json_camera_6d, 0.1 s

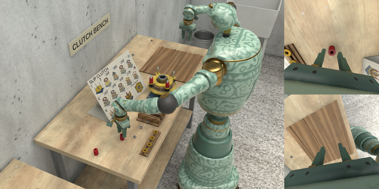R 323 -411 2175, 1 78 63, 81 37 -46, 43. L -114 218 1680, 0 78 63, -58 -51 63, 39. Base. Camera 1273, -1 -78 -63
{"right": {"position": [0.323, -0.411, 2.175], "rotation": [0.584, -0.515, 0.627, 0.811, 0.365, -0.456], "gripper": 0.043}, "left": {"position": [-0.114, 0.218, 1.680], "rotation": [-0.812, 0.370, -0.451, -0.584, -0.509, 0.633], "gripper": 0.039}, "base": [0.000, 0.000, 0.000]}

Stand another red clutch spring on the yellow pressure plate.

{"right": {"position": [0.323, -0.411, 2.175], "rotation": [0.584, -0.515, 0.627, 0.811, 0.365, -0.456], "gripper": 0.043}, "left": {"position": [-0.114, 0.229, 1.690], "rotation": [-0.812, 0.369, -0.452, -0.583, -0.510, 0.632], "gripper": 0.039}, "base": [0.000, 0.000, 0.000]}
